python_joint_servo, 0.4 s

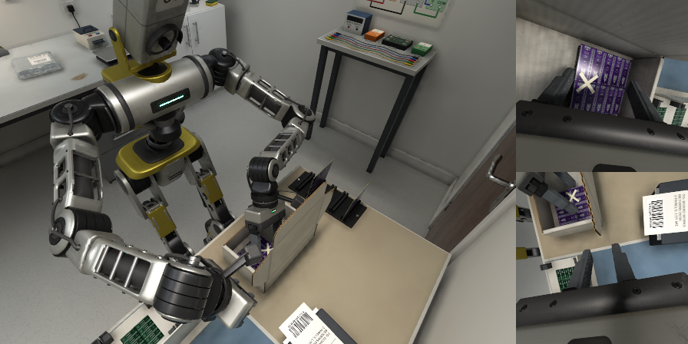R joints 78 26 -46 54 -96 104 -68, 578 -175 156, -3 47 -88, 100 6 0, 30. L joints 67 21 -74 97 -130 73 82, 511 -22 43, 43 -31 -84, 7 -92 38, 80. Torso joints 382. Base. Camera 748 -314 707, -48 50 -72, 70 71 3
right.servo_j([1.353, 0.445, -0.802, 0.946, -1.674, 1.807, -1.179])
right.gripper.move(0.030)
left.servo_j([1.168, 0.360, -1.295, 1.699, -2.268, 1.277, 1.436])
left.gripper.move(0.080)
torso.move(0.382)
base.move(0.000, 0.000, 0.000)

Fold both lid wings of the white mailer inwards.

left.servo_j([1.170, 0.374, -1.290, 1.721, -2.262, 1.287, 1.439])
